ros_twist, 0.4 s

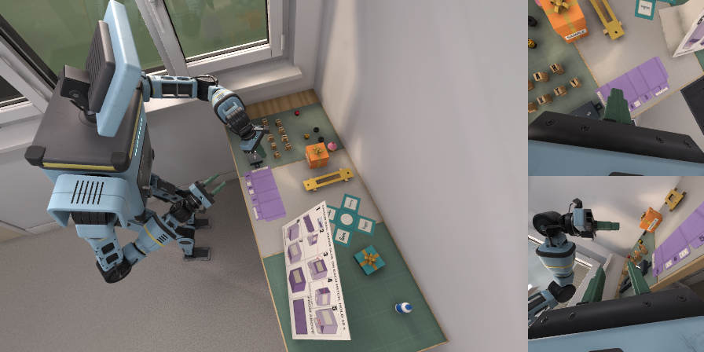R 354 -37 136, 81 58 10, 43 -46 -77, 40. L 551 38 184, 38 -22 -90, -50 -86 0, 0. Base. Camera 559 -599 1142, -1 49 -87, 99 -8 -6

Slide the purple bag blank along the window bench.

right_twist: {linear: {x: -0.093, y: -0.042, z: -0.132}, angular: {x: 0.09, y: 0.29, z: -0.30}}
right_gripper: {position: 0.040}
left_twist: {linear: {x: -0.010, y: -0.008, z: -0.241}, angular: {x: 0.01, y: 0.00, z: -0.05}}
left_gripper: {position: 0.000}
cmd_vel: {linear: {x: 0.000, y: 0.000}, angular: {z: 0.000}}
